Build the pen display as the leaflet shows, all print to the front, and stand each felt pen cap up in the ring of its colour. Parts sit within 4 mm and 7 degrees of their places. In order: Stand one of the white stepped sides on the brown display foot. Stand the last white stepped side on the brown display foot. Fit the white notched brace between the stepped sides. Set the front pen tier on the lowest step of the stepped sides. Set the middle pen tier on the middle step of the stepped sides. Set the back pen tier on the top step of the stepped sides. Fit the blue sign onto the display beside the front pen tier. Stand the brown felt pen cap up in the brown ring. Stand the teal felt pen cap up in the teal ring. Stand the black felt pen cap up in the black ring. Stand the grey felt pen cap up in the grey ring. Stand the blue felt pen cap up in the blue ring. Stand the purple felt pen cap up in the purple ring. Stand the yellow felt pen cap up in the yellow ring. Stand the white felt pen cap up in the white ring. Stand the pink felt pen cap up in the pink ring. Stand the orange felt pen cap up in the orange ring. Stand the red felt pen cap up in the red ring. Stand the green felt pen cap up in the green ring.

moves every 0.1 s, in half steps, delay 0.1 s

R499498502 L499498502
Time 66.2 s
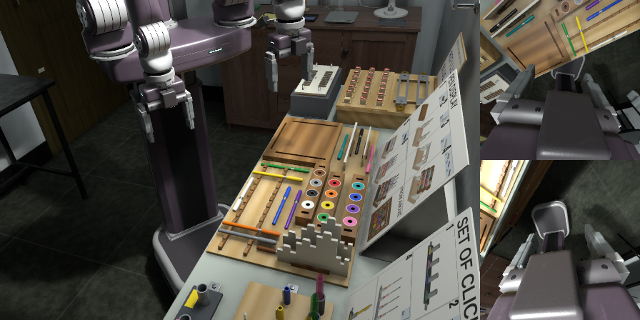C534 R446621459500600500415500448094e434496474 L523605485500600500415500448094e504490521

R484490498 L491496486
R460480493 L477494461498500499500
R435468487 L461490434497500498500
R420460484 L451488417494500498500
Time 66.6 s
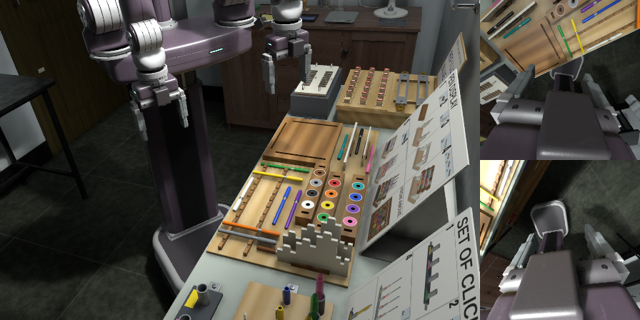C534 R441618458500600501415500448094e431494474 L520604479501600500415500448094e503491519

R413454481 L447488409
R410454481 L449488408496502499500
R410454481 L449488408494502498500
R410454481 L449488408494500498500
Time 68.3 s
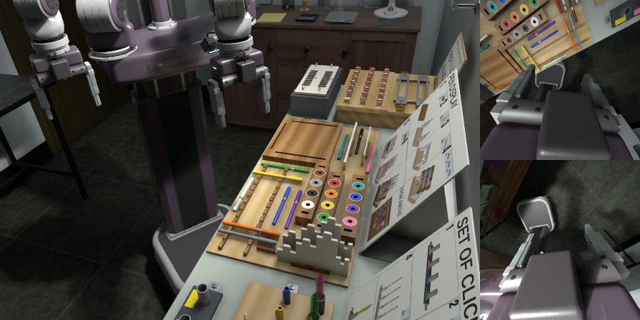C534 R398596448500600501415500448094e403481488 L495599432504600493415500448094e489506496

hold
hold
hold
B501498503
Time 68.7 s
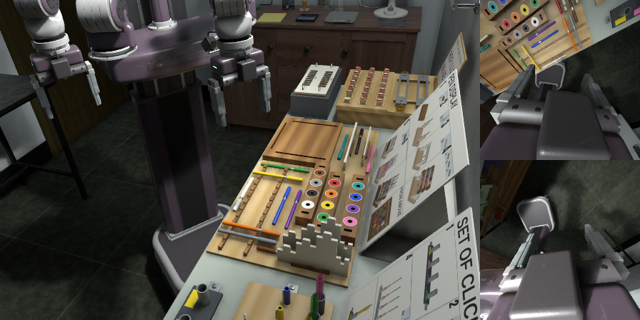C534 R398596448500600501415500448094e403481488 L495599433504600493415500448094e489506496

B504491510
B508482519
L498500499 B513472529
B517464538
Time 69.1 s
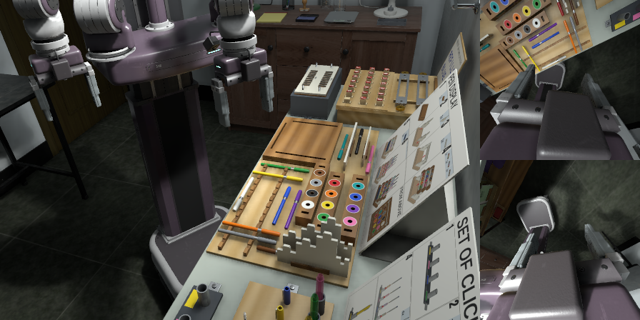C534 R399595443500600500417500444094e403481484 L497598431504600492417499445094e488506495

B521457546
B524451553
B527445559
B529441563
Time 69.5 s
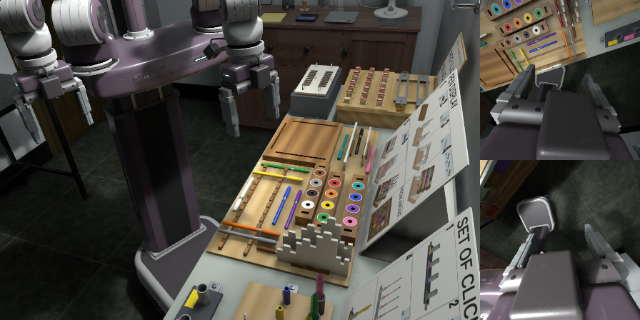C534 R403596420500600500426500433094e401481463 L501599422506600493425500434094e484506485

B531439566
B532438568
B532438568
B531439567
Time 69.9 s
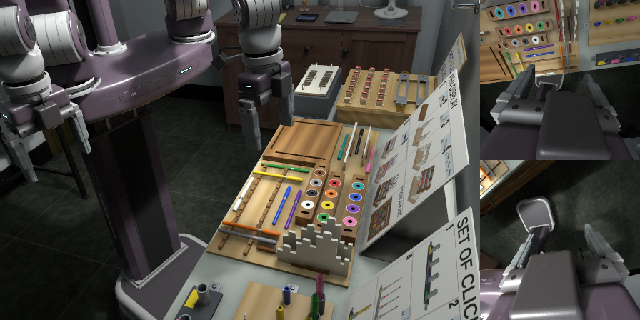C534 R413596389500600501440500420094e403481433 L509599411507600495440500420094e481506470

B529442564
L500498504 B527446559
B525451553
B521456547
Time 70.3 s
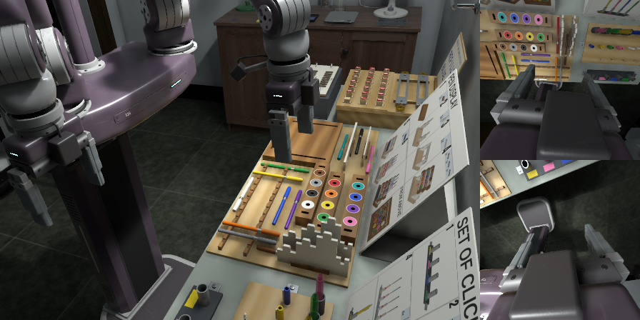C534 R429596364500600501456500410094e411481404 L520599403508600496455500410094e480506455

B517464539
B513472530
B509481520
B504490511
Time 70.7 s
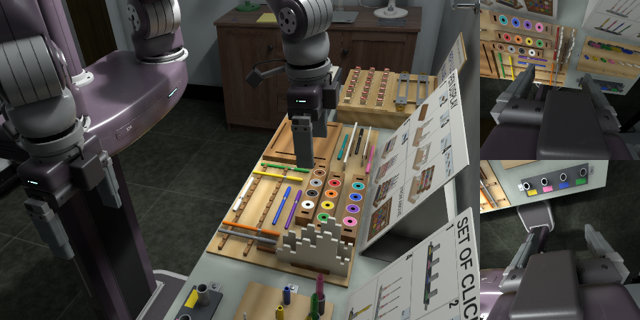C534 R441596350499600501466500406094e419481387 L526599399508600497465500406094e481505446

hold
hold
hold
hold
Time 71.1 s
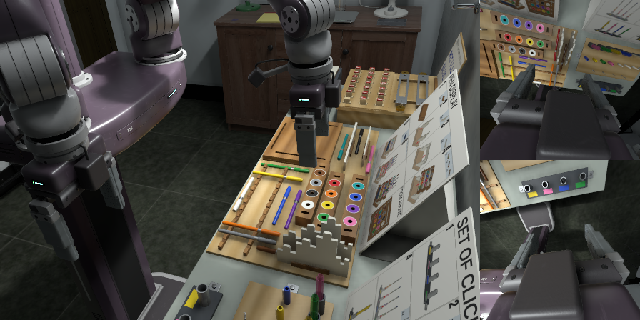C534 R442595350500600500467500406094e420481385 L527599399508600497466500406094e482505445

hold
hold
hold
hold
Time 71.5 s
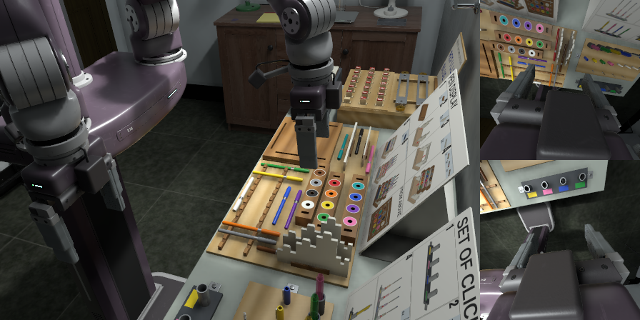C534 R442596349500600501467500406094e420481384 L527599398508600497466500406094e482506444

L506526500500500500460
L515560496500500500460
L523588494500500500460
L527600493500500500466
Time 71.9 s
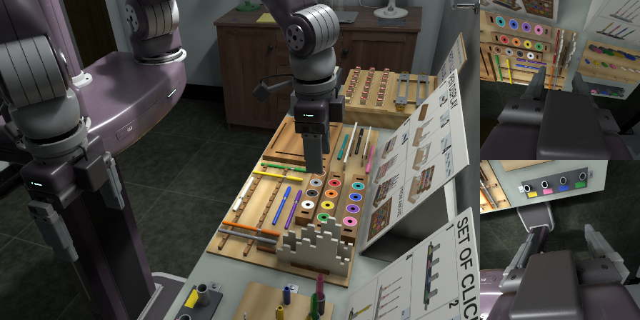C534 R441596350500600500467500406094e420481384 L528605398508600497466500406054e484510442

L529604490
L527598493498502499500
L518580497
L512558497
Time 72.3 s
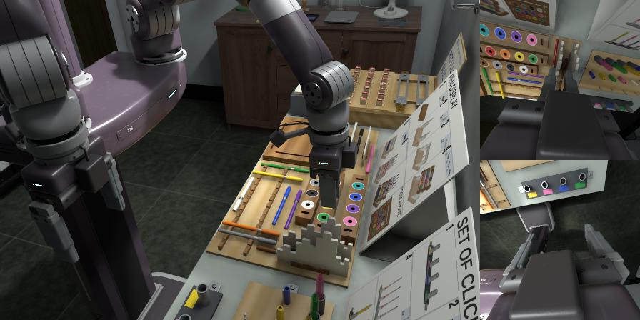C534 R442596350500600500467500406094e420481384 L535629396507600498466500406020e491526437

L506530498
hold
hold
hold
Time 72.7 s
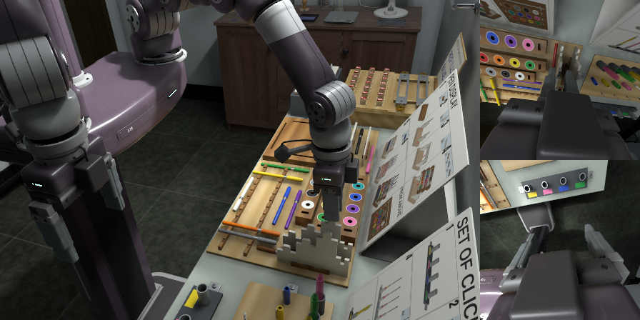C534 R442596350500600500467500406094e420481384 L536634396508600497466500406020e493533436

hold
L499514502499500498500
L499528502
L497534503
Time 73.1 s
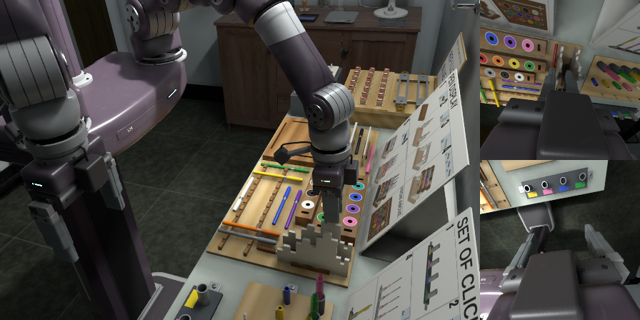C534 R442596350500600500467500406094e420481384 L536637396508600497466500406020e493534435

L499530502
L499524502
L499514502
L499506504
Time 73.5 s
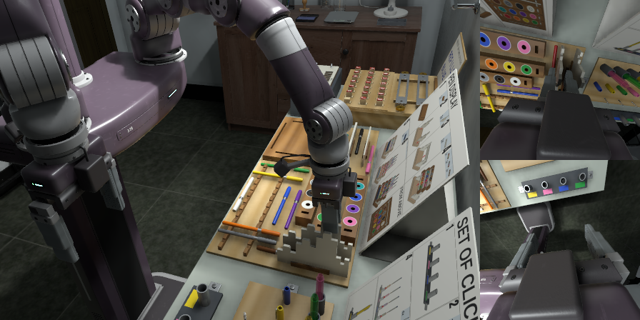C534 R442596350500600500467500406094e420481384 L536643395508600497466500406020e494539434

hold
hold
L498498501500500500480
hold
L499498502
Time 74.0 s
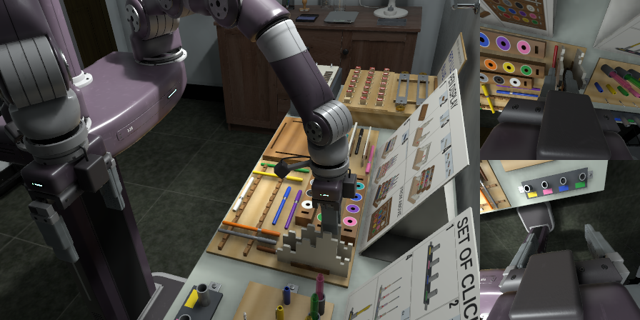C534 R442596350500600500467500406094e420481384 L536643396508600497466500406020e494540434

hold
hold
hold
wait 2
L499468502
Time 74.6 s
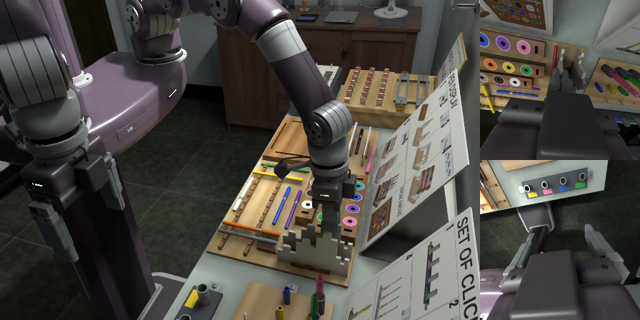C534 R442596350500600500467500406094e420481384 L536643396508600497466500406006e494540434

L503436510
L515424535
L527430565
L533446586
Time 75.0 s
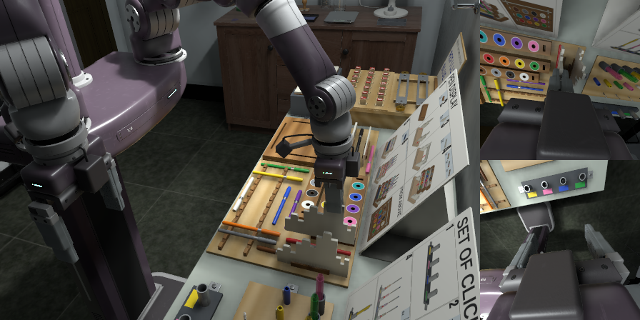C534 R441596349500600501467500406094e420481384 L538632400509600497465500406006e494531437

L534464599
L531480603
L527486604
L521490604501500498500
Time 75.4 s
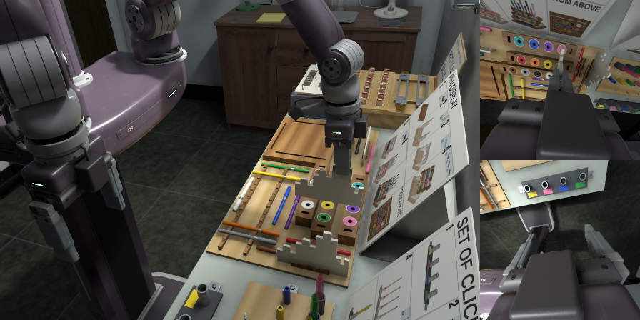C534 R442596350500600501467500406094e420481384 L545625420508600496465499406006e497520449

L519494605
L517498605501500498500
L519500603499500498500
L516502601499500496500
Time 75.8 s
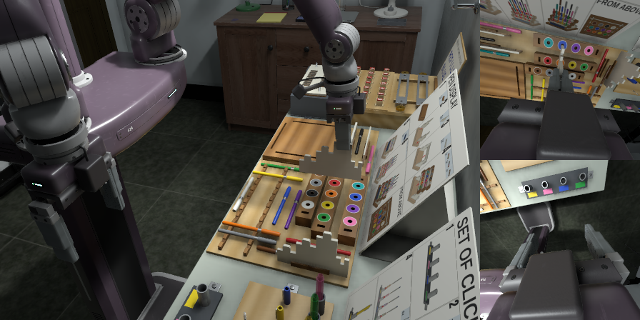C534 R442596350500600501467500406094e420481384 L549624442510599496465500406006e500515461

L512502600
L509502599501500498500
L509504597501500496500
L508506595
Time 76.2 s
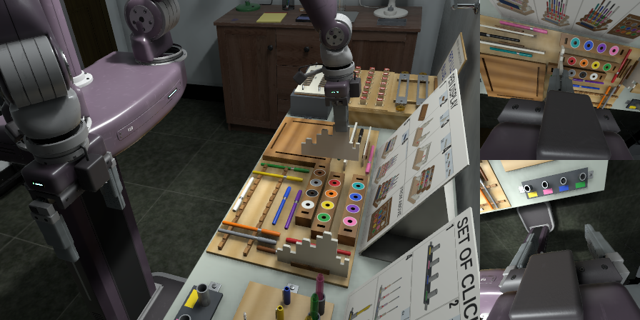C534 R442596350500600501467500406094e420481384 L551625462512599495465500406006e503513473

L506508595499498498500
L506508595499498498500
L506508594501500498500
L504510594
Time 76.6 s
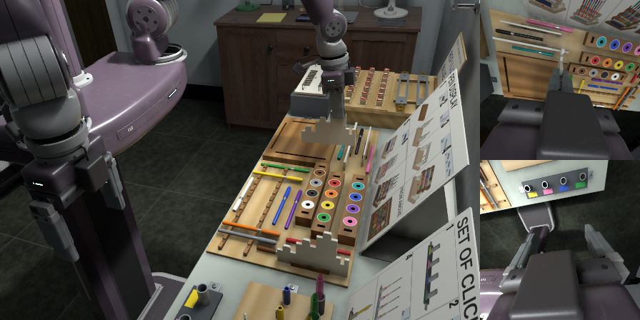C534 R442596350500600500467500406094e420481384 L553627482514599494466499406006e504513485

L502510595
L500510595
L500510595
L500512595
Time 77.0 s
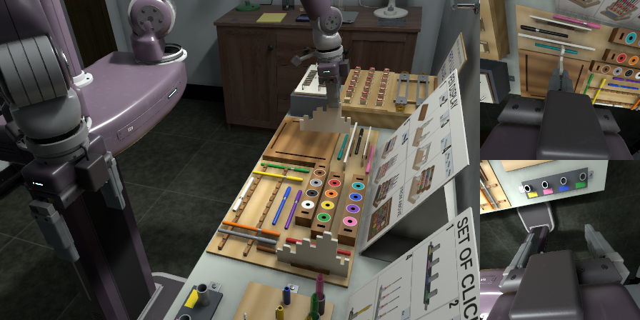C534 R442596350500600500467500406094e420481384 L553629499514599495465500406006e505515497

L500512595
L498514594
L499514589
L497516573
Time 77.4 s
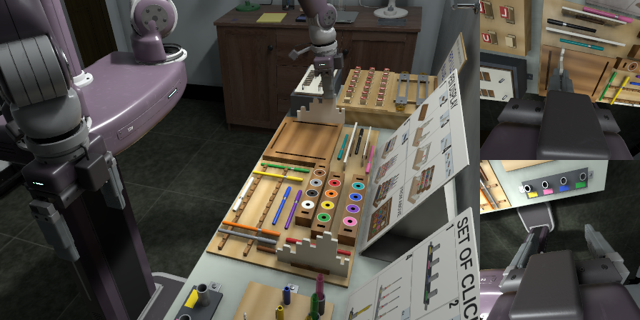C534 R442596350500600500467500406094e420481384 L553632521514599495465500406006e506519509

L497518550
L496512526
hold
hold
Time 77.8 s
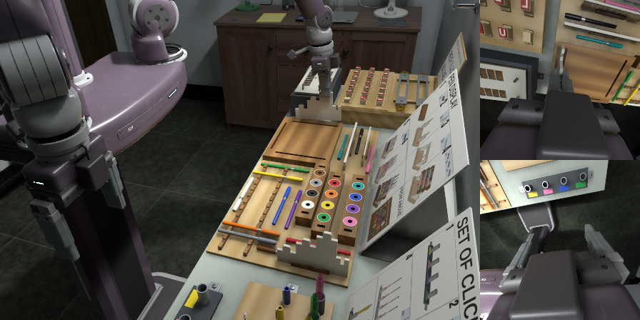C534 R442596350500600500467500406094e420481384 L553636531514599495466500406006e506523516

hold
hold
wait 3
L497496497
hold
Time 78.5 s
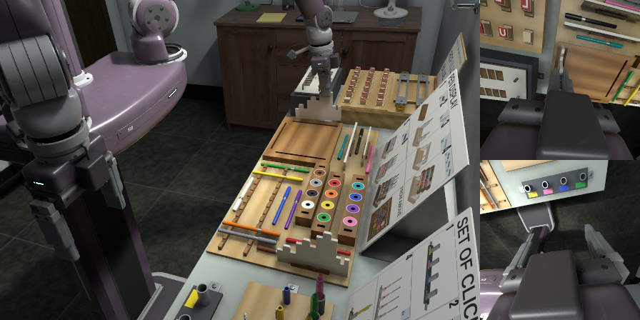C534 R442596350500600500467500406094e420481384 L553636531514599495466500406006e506523516

hold
hold
L491502490499500498500
L485504483
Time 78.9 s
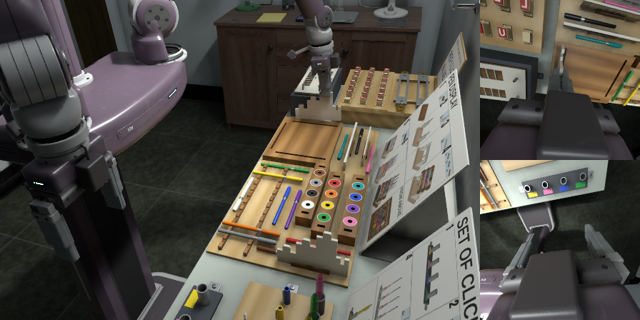C534 R442596350500600500467500406094e420481384 L553636530514599495466500406006e506523516

L489504488
L493504496
L496506499
L498506501
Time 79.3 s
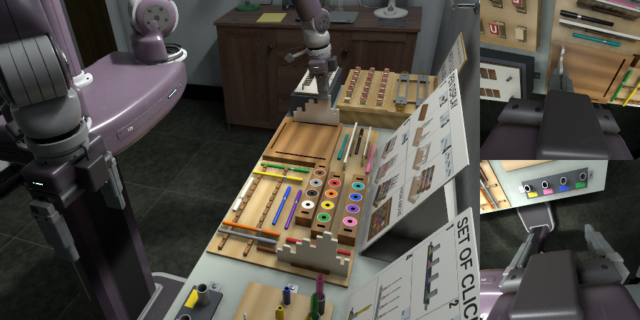C534 R442596350500600500467500406094e420481384 L551637528515599495465500406006e506523515

hold
hold
hold
L498500499
hold
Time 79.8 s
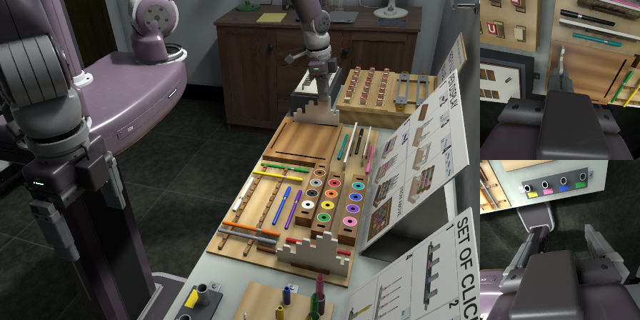C534 R442596350500600500467500406094e420481384 L551638528515599495466500406006e506524515

L498500501
hold
hold
hold
L497496497
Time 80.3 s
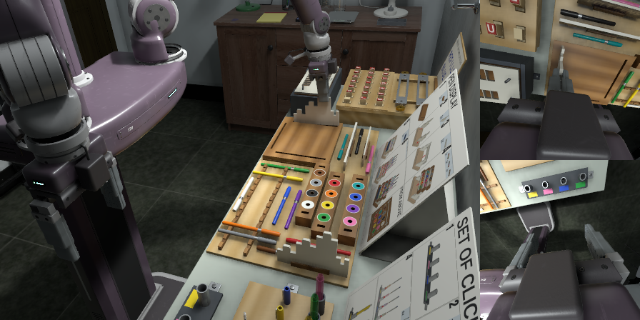C534 R442596350500600500467500406094e420481384 L551639528515599495466500406006e506524515

L495496495
L494496493
L493498496
L489500499
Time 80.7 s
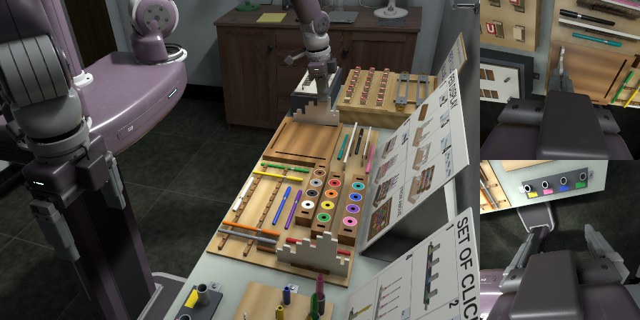C534 R442596350499600500467500406094e420481384 L551638527515599496465501406006e506524515

L488504503
L494508502499500504500
L499510498500500508500
L499508498
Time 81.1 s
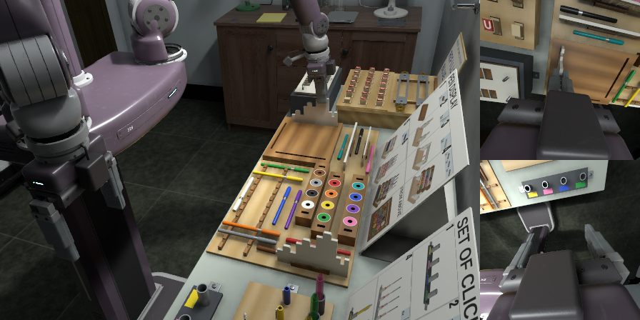C534 R442596350500600500467500406094e420481384 L550640528513599496466501406006e506524515

L498502499501500502500
hold
hold
hold
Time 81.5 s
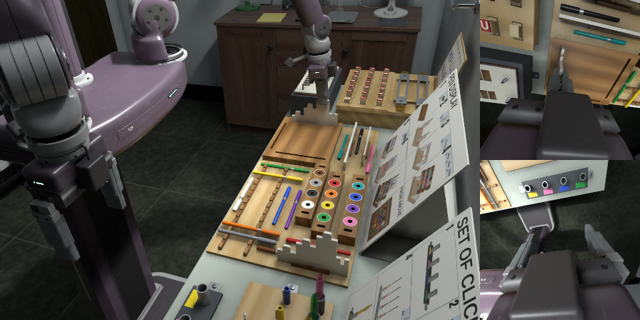C534 R442596350500600500467500406094e420481384 L550641528512599496466501406006e507526515

hold
L499504498501500504500
L501508498502500506500
L501508498
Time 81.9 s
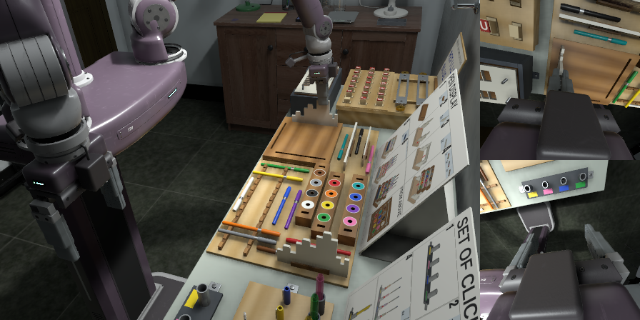C534 R442596350500600500467500406094e420481384 L551641528510599497466501406006e507526515

L499506498
hold
hold
hold
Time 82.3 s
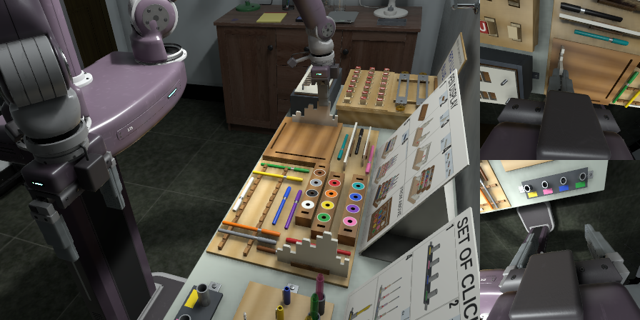C534 R442596350500600500467500406094e420481384 L551642528508600498466501406006e509528514

L498504499498500499510
hold
hold
hold
L498496501499500498500
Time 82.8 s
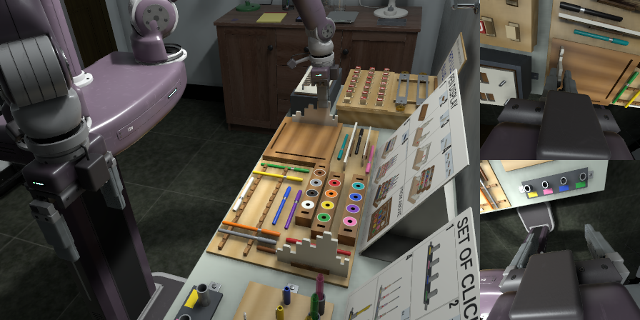C534 R442596350500600500467500406094e420481384 L551643527509600497466500406016e509528514

hold
L498498501
hold
hold
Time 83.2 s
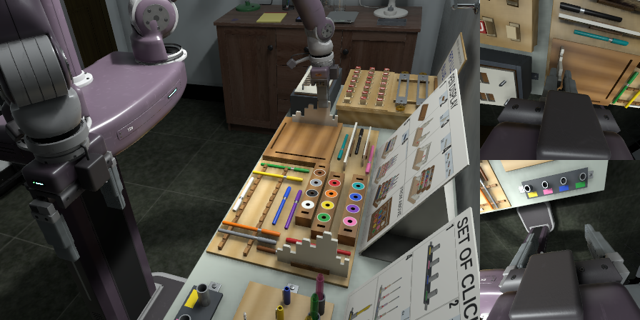C534 R442596350500600500467500406094e420481384 L551643527509600497466500406016e508528515

hold
hold
hold
hold
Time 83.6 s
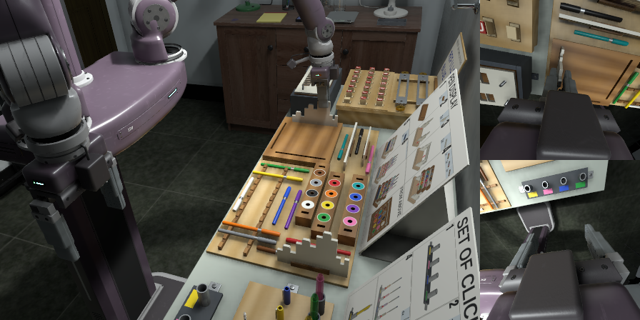C534 R442596350500600500467500406094e420481384 L551643528509600497466500406016e508528515

hold
hold
hold
hold
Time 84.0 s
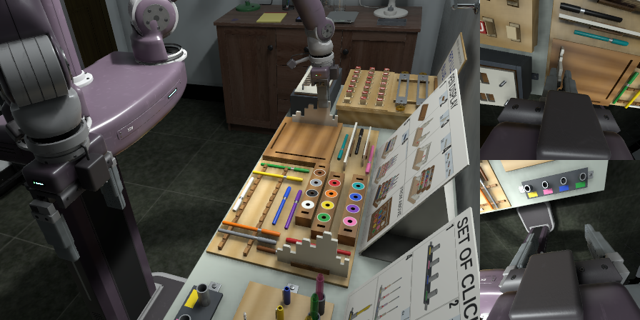C534 R442596350500600500467500406094e420481384 L551643528509600497466500406016e508528515

L498464499
L498426499
L496396493
L494386479500500500505
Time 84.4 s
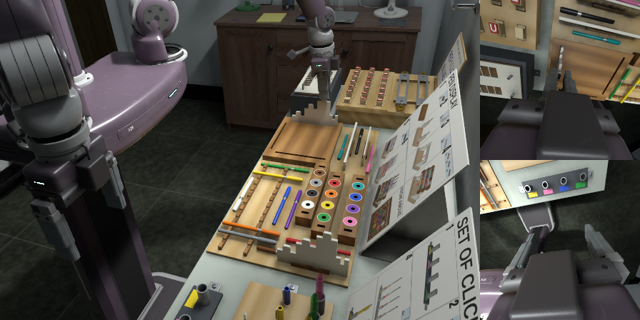C534 R442596350499600500467500406094e420481384 L551633527510599497466500406016e506522514

L492388454
L489402433
L486428415
L485450405
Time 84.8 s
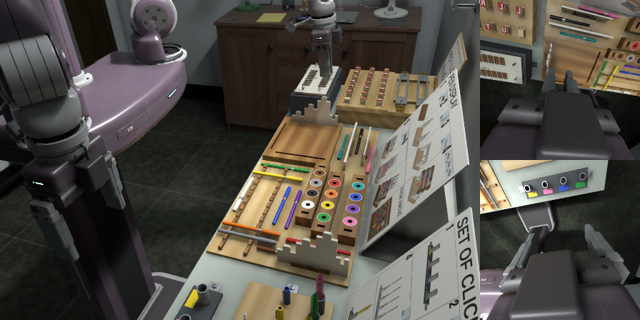C534 R442596350499600500467500406094e420481384 L550611517510599497466501406021e498506506

L485470403499500502500
L485482403
L485492403
L485498403
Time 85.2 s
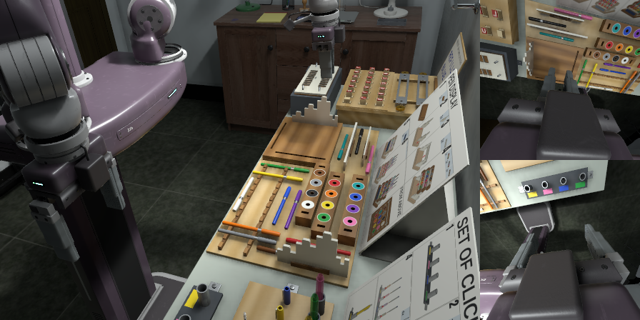C534 R442596350499600500467500406094e420481384 L547606496509600498466501406021e493499495

L483502403
L483506405
L485510405
L485514405
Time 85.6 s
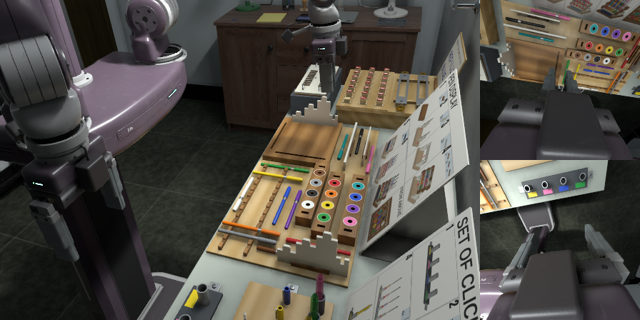C534 R442596350499600500467500406094e420481384 L545607476509600498466501406021e492499485

L483516405499502502500
L483516405
L483520403498500501500
L484522401
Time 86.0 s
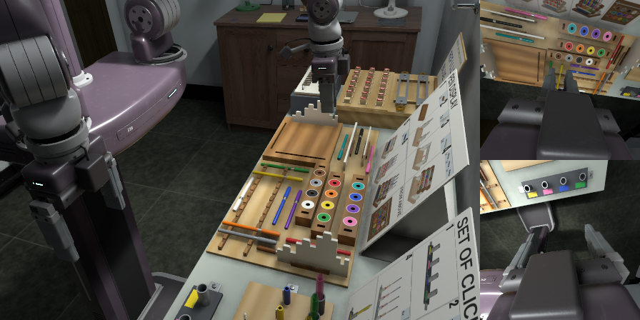C534 R442596350500600500467500406094e420481384 L542610459508600498466501406021e493501474

L482524401
L484524401
L484526399
L483528395
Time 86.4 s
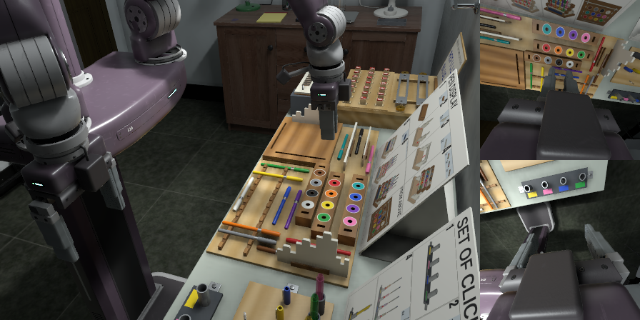C534 R442596350500600500467500406094e420481384 L539616435508600498466501406021e493507461

L482530393
L482534393
L482536391
L479536390
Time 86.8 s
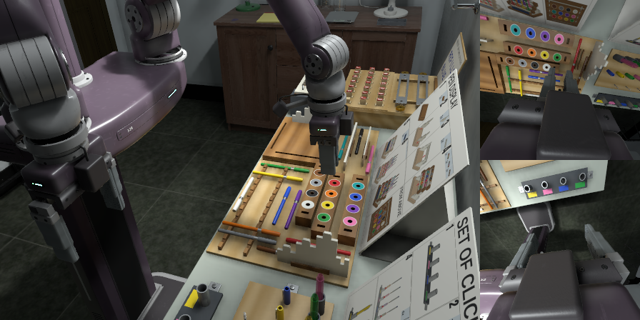C534 R442596350500600500467500406094e420481384 L536623413508600498466501406021e492516448

L480536392
L482536399
L485534421
L490530445
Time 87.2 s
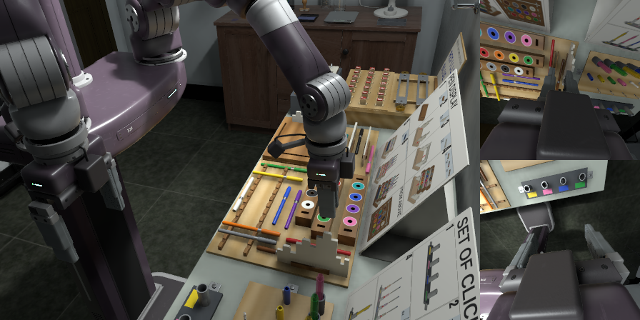C534 R442596350500600500467500406094e420481384 L533631391508600498466501406021e491530435

L493518473
L496508493
hold
hold
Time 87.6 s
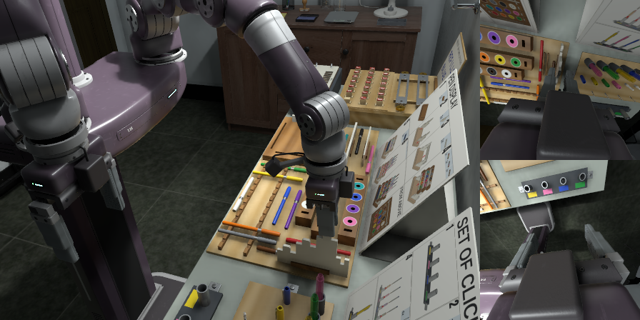C534 R442596350500600500467500406094e420481384 L532634386509600497466501406021e490538431

hold
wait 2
L501498504
hold
hold
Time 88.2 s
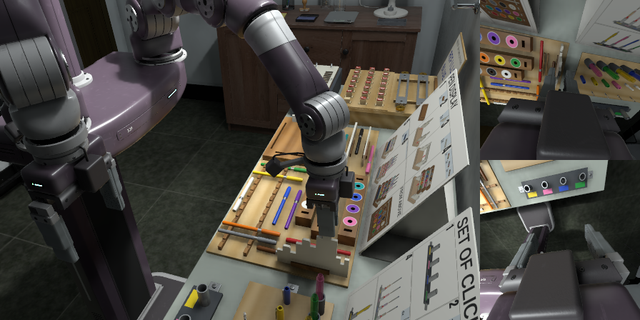C534 R442596350500600501467500406094e420481384 L532634386509600497466500406021e490538431

hold
L499500504
L501504504501500502500
L501514504
L501524502
L499530502
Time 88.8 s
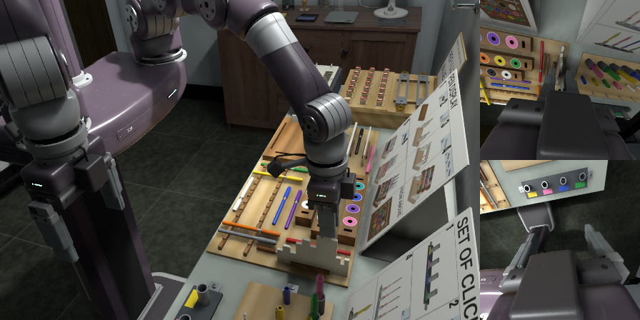C534 R442596350500600500467500406094e420481384 L533636386508600498466500406021e490539431

L499530502
L499524502
L499514502
L499506502
